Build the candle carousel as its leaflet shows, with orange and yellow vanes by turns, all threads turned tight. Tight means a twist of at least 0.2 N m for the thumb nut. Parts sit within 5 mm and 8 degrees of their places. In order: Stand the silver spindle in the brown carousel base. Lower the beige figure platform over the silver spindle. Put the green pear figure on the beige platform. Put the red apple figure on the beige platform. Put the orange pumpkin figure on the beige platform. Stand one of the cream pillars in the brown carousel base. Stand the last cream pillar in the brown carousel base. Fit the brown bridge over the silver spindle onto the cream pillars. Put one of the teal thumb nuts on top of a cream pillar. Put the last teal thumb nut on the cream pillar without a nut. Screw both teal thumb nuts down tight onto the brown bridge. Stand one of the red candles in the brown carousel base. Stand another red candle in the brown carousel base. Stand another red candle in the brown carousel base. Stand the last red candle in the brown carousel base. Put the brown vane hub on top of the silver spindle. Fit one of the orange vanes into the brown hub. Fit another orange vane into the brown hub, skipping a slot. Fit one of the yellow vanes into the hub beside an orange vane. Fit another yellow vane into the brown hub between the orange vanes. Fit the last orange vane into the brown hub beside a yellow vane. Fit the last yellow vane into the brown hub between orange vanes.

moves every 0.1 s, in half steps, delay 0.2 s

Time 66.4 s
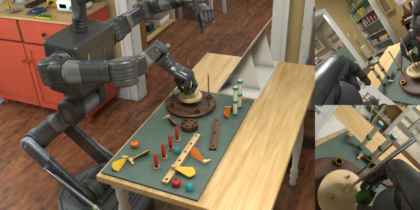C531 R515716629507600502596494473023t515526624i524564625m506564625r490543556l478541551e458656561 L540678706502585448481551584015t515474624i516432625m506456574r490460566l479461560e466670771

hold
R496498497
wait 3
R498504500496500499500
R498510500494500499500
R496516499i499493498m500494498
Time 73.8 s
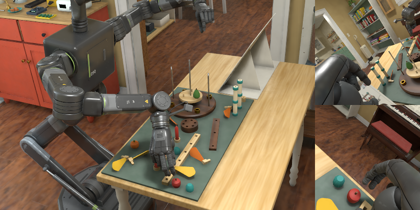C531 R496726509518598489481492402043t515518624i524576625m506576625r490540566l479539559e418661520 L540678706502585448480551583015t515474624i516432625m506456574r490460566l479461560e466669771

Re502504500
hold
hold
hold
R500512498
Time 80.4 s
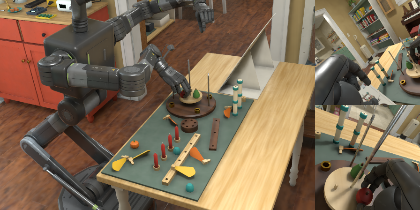C531 R511722633525597506567488427024t515527624i523567625m505565625r490543556l478542550e463672572 L540678706502585448480551583015t515474624i516432625m506456574r490460566l479461560e466670771

R505496487500480500500e489508471
R508498481500470500500e482518454
R510498480500464498500
R514498480500460498500
R517498483500460500500
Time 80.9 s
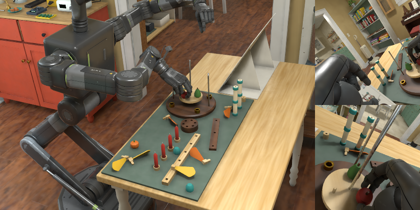C531 R512722630523597511580487442024t515527624i523567625m505565625r490543556l478542550e460674563 L540678706502585448480551583015t515474624i516432625m506456574r490460566l479461560e466670771

R519498485500460500500
R520498490500460500500
R522498492502460498500e480492468
R523498494502460498500
R523498498500460500500
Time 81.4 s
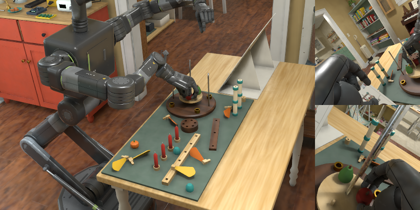C531 R518722627517597519596487476024t515527624i523567625m505565625r490543556l478542550e454672551 L540678706502585448480551583015t515474624i516432625m506456574r490460566l479461560e466670771

R522498502500462500500
R519498506502462500500
R517498507502464500500
R515496509500468498500
R511496508500476498500e505488505
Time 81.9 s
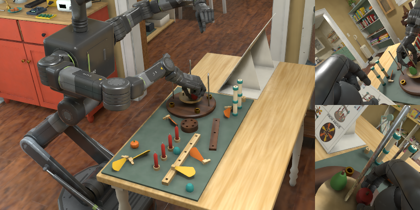C531 R524722628509597524599488511024t515527624i523567625m505565625r490543556l478542550e451670547 L540678706502585448480551583015t515474624i516432625m506456574r490460566l479461560e466669771

hold
R500496500500496500500
hold
hold
hold
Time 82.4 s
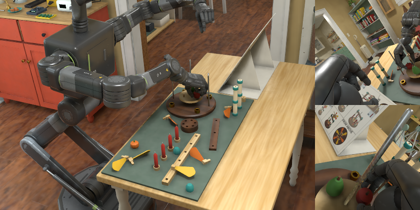C531 R525722630507597525597488522025t515526624i523567625m505565625r490543556l478542550e452668548 L540678706502585448480551584015t515474624i516432625m506456574r490460566l479461560e466670771

Rt500507498i500497499m500497499
Rt500499500i500499500m500499500
Ri500501500m500501500
Rt500499500i500502500m500502500
Rt500499500i500503500m500503500
Rt500498500i500503500m500503500
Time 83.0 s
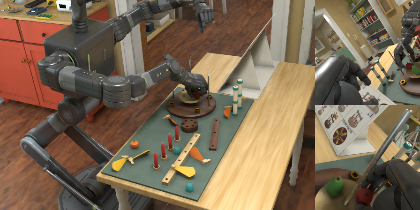C531 R525722630507597525597488522027t514524624i524567625m505566625r490543556l478542550e452668548 L540678706502585448480551583015t515474624i516432625m506456574r490460566l479461560e466670771

Rt500495500i500505500m500506500r500498504l500498503
R496496499r500499503l500499503
R495480495t501497500m501504500r500498507l501498505
R494462489t501498500i500502500m501502500r500500504l501499503
R488452479t500497500i500503500m501504500r500500504
